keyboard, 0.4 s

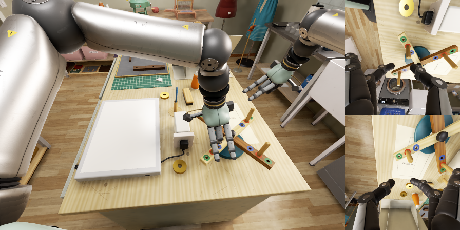R 418 419 544, -10 98 19, -94 -3 -34, 34, tips 0 -26 145, 23 102 129, 0 25 146, -23 97 134. L 150 421 316, 22 97 0, -9 2 100, 34, tips 0 26 144, 23 -98 133, 0 -25 146, -23 -102 129. Base. Head 8 46. Camera 673, 0 72 69, 100 0 0

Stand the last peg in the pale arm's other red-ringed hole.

R> d6 r8 w7 ring 0 0 1 L> a7 r7 s6 index 0 -1 -1
